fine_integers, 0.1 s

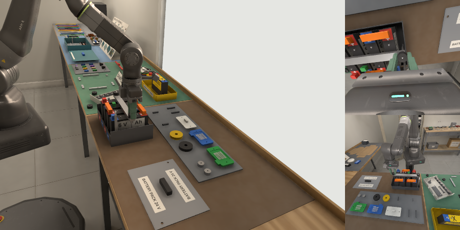R 424 -310 977, 0 0 -100, -31 -95 0, 26. Base. Camera -27 -1010 1433, 60 64 -48, 75 -66 8
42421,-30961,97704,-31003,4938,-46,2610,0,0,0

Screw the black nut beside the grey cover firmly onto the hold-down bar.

42306,-31052,97622,-30942,5229,-51,3709,-4,4,1
